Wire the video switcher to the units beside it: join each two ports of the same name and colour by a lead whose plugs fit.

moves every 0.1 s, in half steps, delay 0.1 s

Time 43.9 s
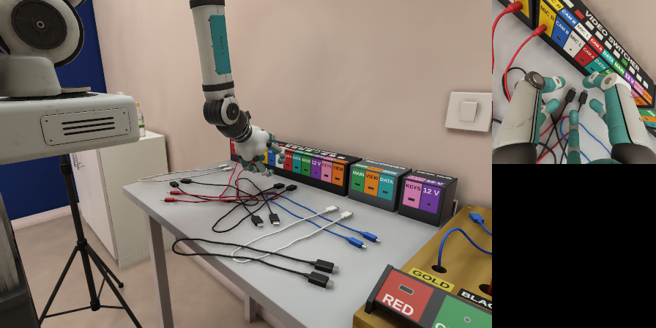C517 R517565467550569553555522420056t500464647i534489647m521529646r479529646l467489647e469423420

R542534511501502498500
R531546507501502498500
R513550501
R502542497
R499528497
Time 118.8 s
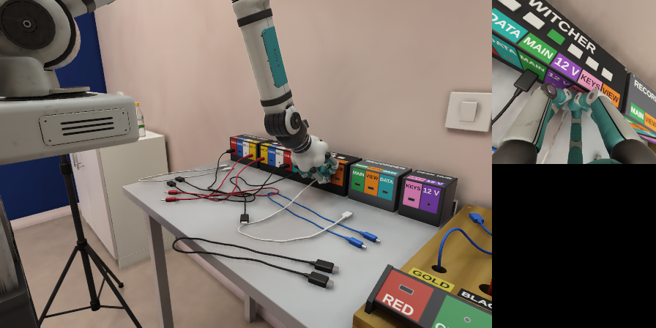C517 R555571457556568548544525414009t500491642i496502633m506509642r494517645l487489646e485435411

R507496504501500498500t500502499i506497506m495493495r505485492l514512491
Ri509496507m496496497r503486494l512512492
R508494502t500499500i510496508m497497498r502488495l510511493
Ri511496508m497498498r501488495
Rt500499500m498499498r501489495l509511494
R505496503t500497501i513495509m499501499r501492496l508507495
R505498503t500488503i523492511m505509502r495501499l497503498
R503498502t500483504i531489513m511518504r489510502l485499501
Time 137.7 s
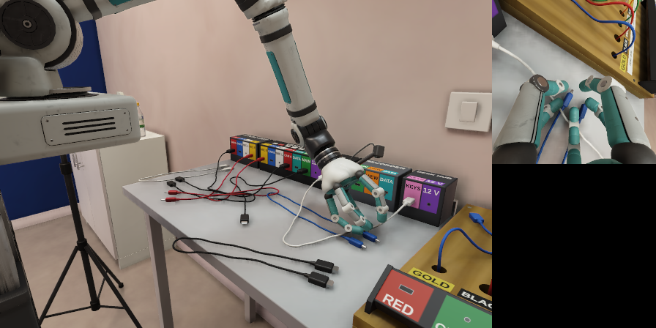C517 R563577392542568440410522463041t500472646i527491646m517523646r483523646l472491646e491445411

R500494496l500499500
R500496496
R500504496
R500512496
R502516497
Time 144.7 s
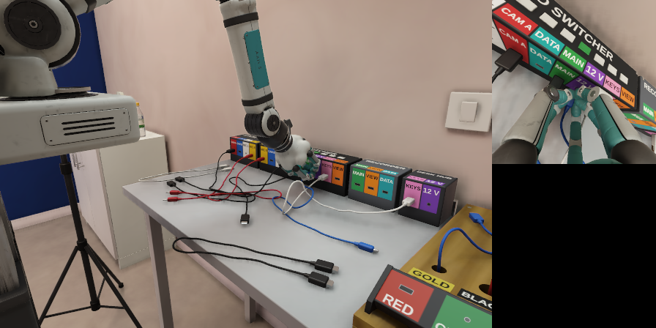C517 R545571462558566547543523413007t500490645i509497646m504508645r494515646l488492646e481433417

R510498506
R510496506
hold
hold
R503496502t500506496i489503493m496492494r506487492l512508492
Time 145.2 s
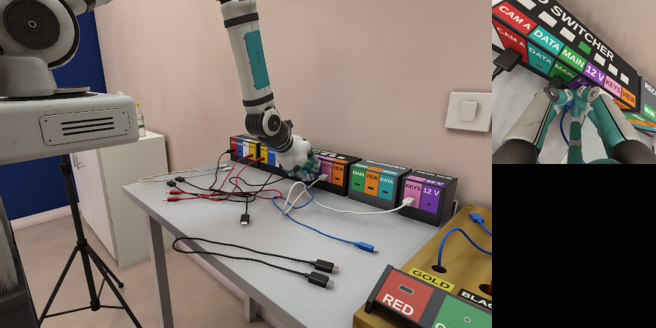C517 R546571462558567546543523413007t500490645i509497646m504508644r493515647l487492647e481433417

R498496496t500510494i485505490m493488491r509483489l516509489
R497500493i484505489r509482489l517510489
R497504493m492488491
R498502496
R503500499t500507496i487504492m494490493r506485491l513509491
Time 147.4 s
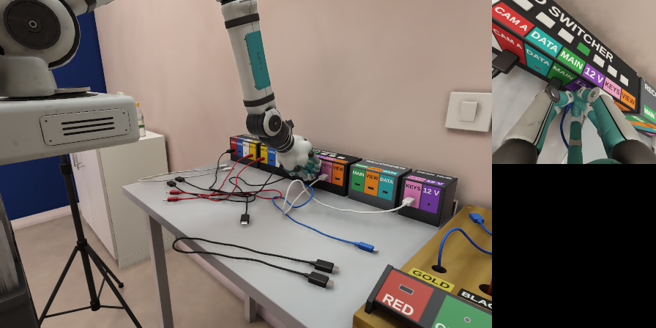C517 R547571463559567546543523413004t500494643i508499644m503508644r494514646l489491646e481434418

R514496515
R516498517
hold
R509498512
hold
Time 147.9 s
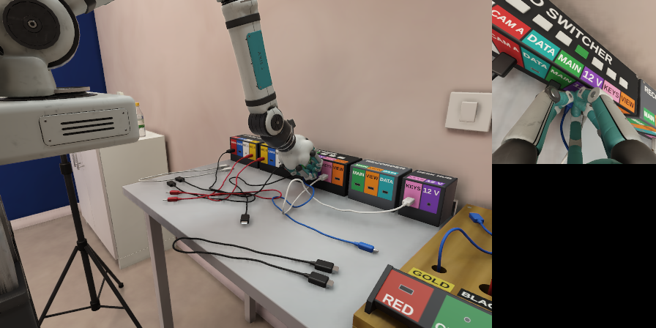C517 R548571464559567546543523413004t500494643i508499644m503508644r494514646l489491646e481434418

hold
R515498518
R520498521t500512491i479505484m489482485r512478484l522512484
R517498518t500504498i493502496m496493496r505492496l508504496
R513496510t500499500i501500500m501500500r501500500l500499500
R507498504m501500500r500500499
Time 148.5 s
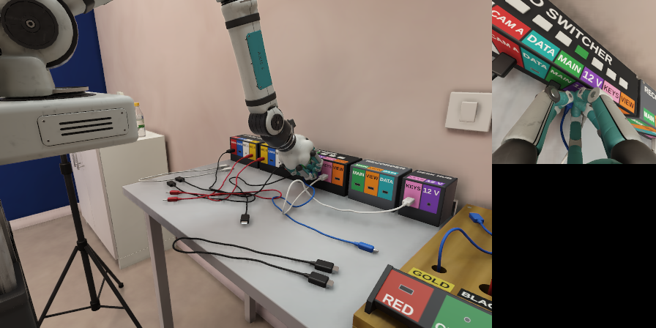C517 R548571464558567546543523413006t500493644i508499645m502508644r494515647l488492646e481434418

R502498501t500500499i501499500m501500500r500499499l500500499
R500498500t500500499i502499499m501500499r500499498l500500499
R500496500t500498499i504498499m502501499r499500499l498499499
R500494500t500492500i510496500m506505500r496502499l494499500
R498490499t500487502i517493502m509509502r493505500l490500501
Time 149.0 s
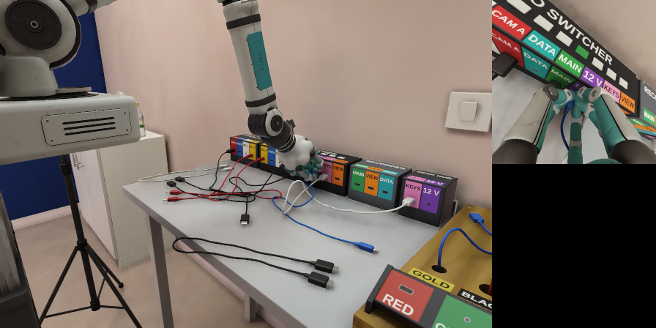C517 R548571464559566547543523413012t500490643i510499644m504511643r492518646l486491645e481434417

R497482498t500484503i523490503m511511503r491507500l485499501
R496472495t500495502i518492505m505503502r497500500l495502501
R496456491t500496501i520491505m504503501r498501500l496501500
R497448482500502500500t500496500i519492504m503504500r497503500l497500500
R498452461500508500500t500494500i517493503m503504500r497503500
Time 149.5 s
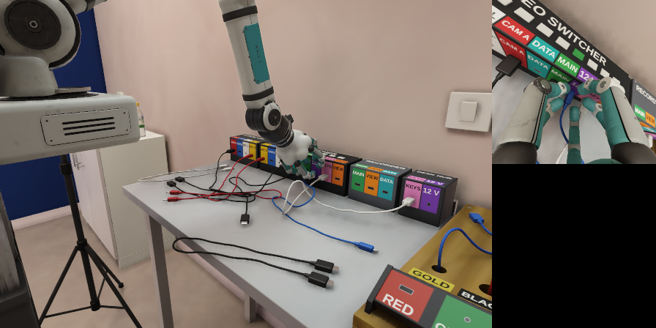C517 R546565462559566547543523413034t500476646i528490645m514519646r485522646l475492646e477427414

R498466441501518503500i502500501l498500500
R501480433501528503500i493504500r500499500
R503492437500534500500i490505499
R503500441500538500500
R502500443500540500500
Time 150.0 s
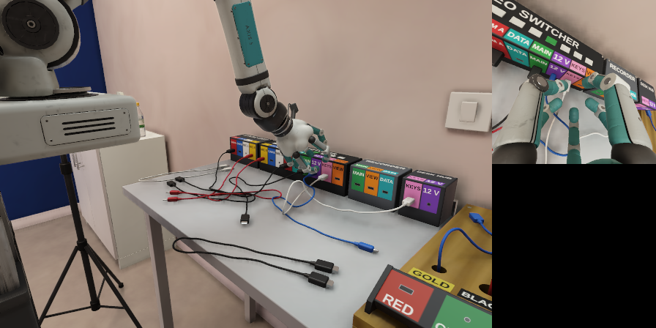C517 R547559447567566533523524406042t500471646i530490647m516523646r483523646l472491646e474421410

R503498441499540502500
R505498442497538501500i499500500
R505498442500538500500
R503500441500538500500
R503500441499540502500
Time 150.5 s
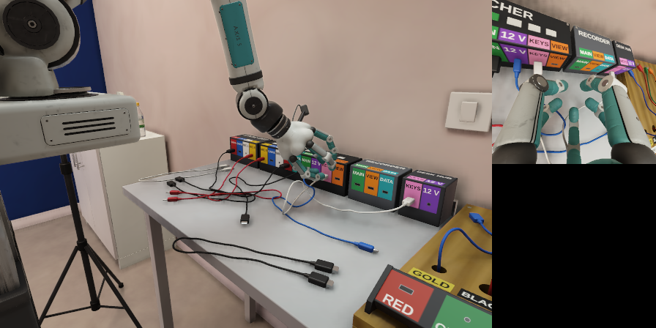C517 R548559431574567508489525404042t500471646i528491646m516523646r483523646l472491646e473420410

R505500442499540502500
R506498443500538500500
R506498440500538500500
R506498440499540502500
R506500440499540502500
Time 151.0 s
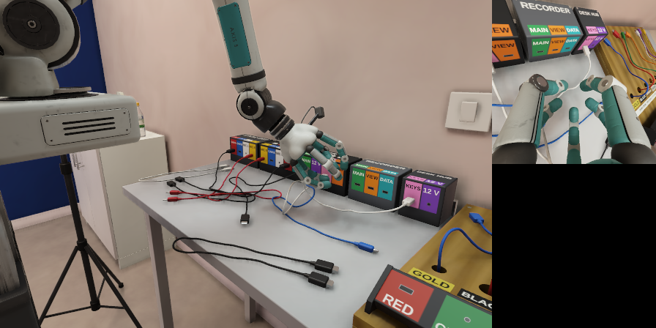C517 R550559415571568482456524414042t500471646i528491646m516523646r483523646l472491646e474421410

R505502442499538502500
R506504443500538500500
R505512445500540500500
R504520447497538501500
R503526457499534502500
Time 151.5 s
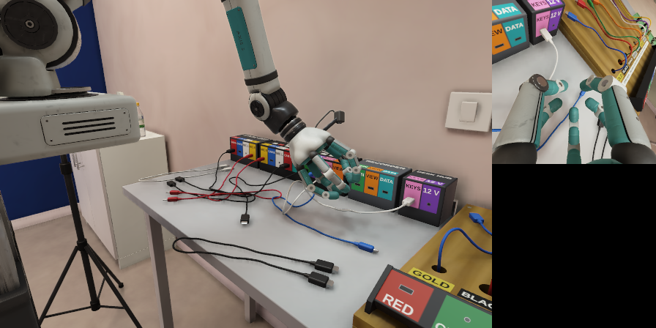C517 R551561399560568458428523435042t500471646i528491646m516523646r483523646l472491646e478425409

R502524469500528500500
R501514482500516500500
hold
hold
hold
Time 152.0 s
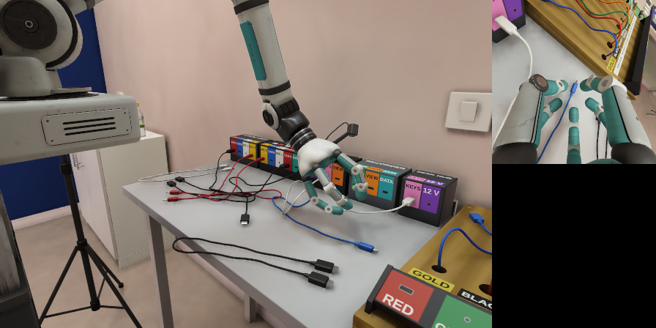C517 R552565394552569449418523447042t500471646i528491646m516523646r483523646l472491646e482429409

R506502483500498500500
R515508464500494500500
R523518446498492499500
R526528441498492499500
R521542457
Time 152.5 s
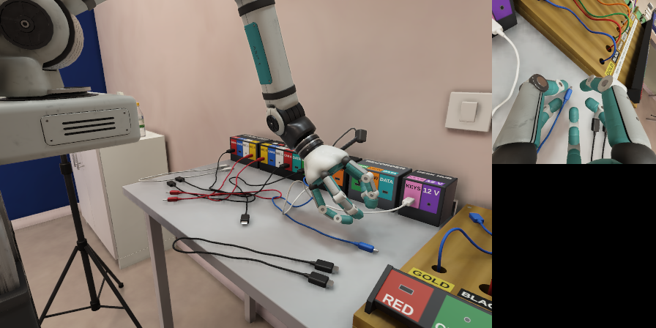C517 R556569384554568451421522443042t500471646i528491646m516523646r483523646l472491646e486432403

R509554477
R501548494
R498534499
R498516499
R498506499t500501500i499500500m500499500l501500500
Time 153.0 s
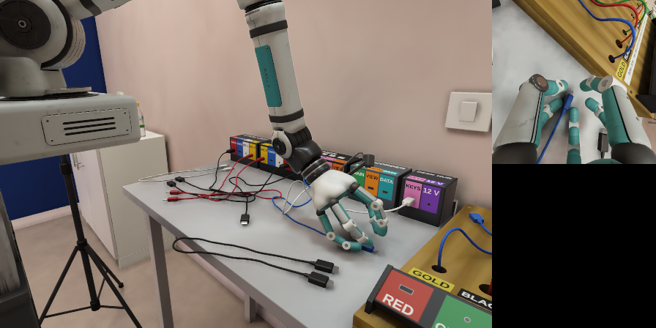C517 R558580381555568451421522443042t500471646i528491646m516523646r483523646l472491646e492441403

R496502500t500504500i496501500m498496500r503497500l504501500
R495504501t500508500i493502500m495494500r505494500l507502500
R493506503t500510500i490503500m494492500r506492500l510503500
R493506503t500511500i489504500m493491500r506491500l510504500
R495504501t500511500i489504500m493491500r503495500l505503500
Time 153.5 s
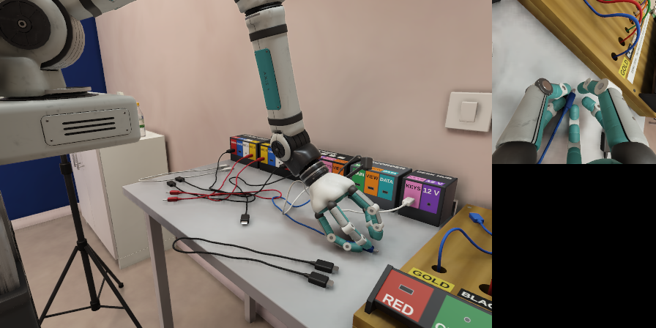C517 R557581382555568451421522443023t500481646i519494647m511515647r489517647l481492647e492442404

R497502501t500500499i499501499m499499499r500498499l501502499
R497500501t500499498i497501496m498498496r501495496l504504496
Rt500501496i496501494m497496494r503492494l508505494
Rt500503498i495501496l507505495
Rm498497498
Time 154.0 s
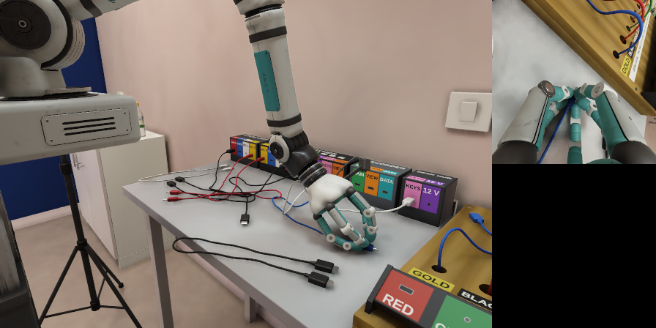C517 R556582382555568451421522443012t500486643i511496642m506509642r493515644l486492644e492442404

Ri499501500
hold
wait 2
R498482499
R498464499501498498500i499501499
R498450499501490498500
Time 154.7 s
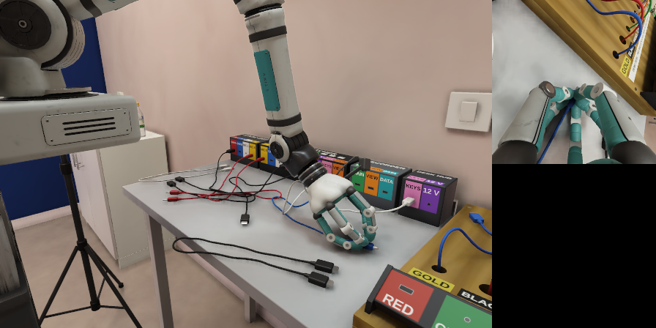C517 R557580382555568451421522443012t500486644i511496642m506509642r493515644l486492644e491439403

R499446497500482500500
R502448497500472500500
R505456499500466500500
R513464501500464500500
R522472502500464500500
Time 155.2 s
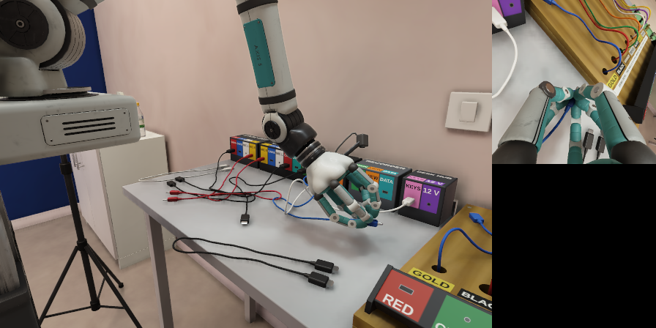C517 R558567383564568465436523427012t500486644i511496642m506509642r493515644l486492644e485428396

R530482504500462500500
R534490506500462500500
R537494508500462500500
R537496508500462500500
R538498507501462498500
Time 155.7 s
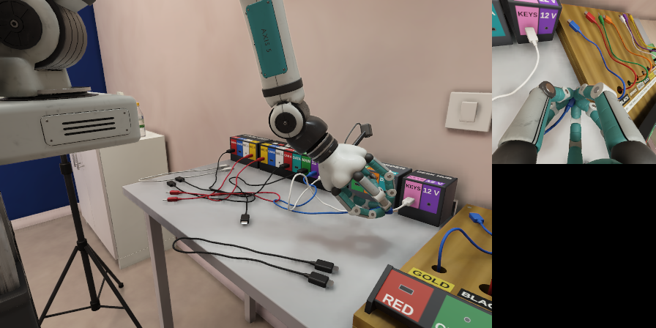C517 R567564385572568488464522409012t500486644i511496642m506509642r493515644l486492644e485426388

R535498507503462499500
R537498508502462501500
R537498508500462500500
R537500508500462500500
R536502510500462500500
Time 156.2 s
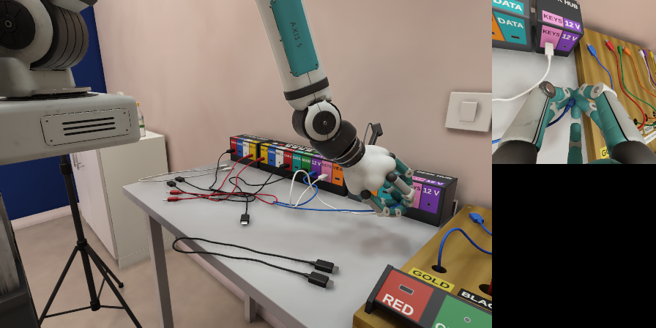C517 R576564388572568511493522403011t500486644i511496642m506509642r493515644l486491644e487429381

R534506513500462500500
R533508515501462498500
R531510519501460498500
R528512519500462500500
R529514522500464500500
